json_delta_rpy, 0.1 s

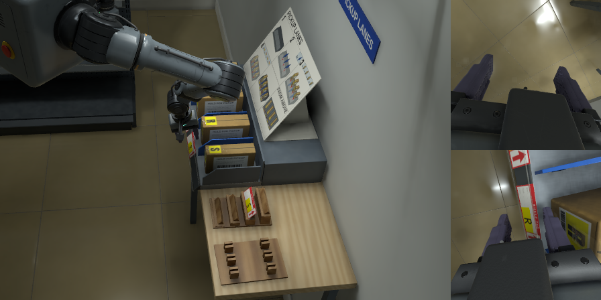R 397 -230 48, 28 2 -96, 71 -67 20, 50. L 537 315 154, 0 0 -100, 0 -100 0, 94. Base. Camera -671 -1137 1397, 58 40 -71, 62 -78 7

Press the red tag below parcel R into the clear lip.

{"right": {"position": {"x": -0.1, "y": -0.6, "z": -1.2}, "rotation": {"roll": 0.4, "pitch": 0.3, "yaw": 0.0}}}
